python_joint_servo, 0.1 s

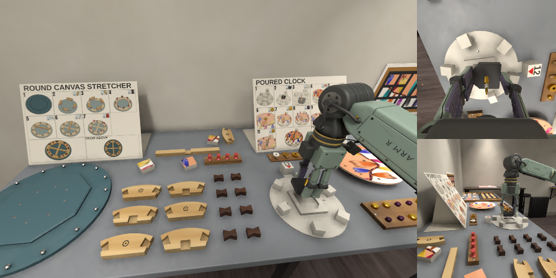R joints 95 106 -72 105 -69 102 108, 577 -287 942, 1 0 -100, 100 -5 1, 55. Torso joints 569. Base. Camera 245 -2 1318, 83 -2 -55, -2 -100 0
arm.servo_j([1.659, 1.855, -1.256, 1.832, -1.209, 1.781, 1.883])
arm.gripper.move(0.055)
torso.move(0.569)
base.move(0.000, 0.000, 0.000)

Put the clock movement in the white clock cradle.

arm.servo_j([1.701, 1.843, -1.273, 1.851, -1.222, 1.762, 1.737])
arm.gripper.move(0.046)
torso.move(0.567)
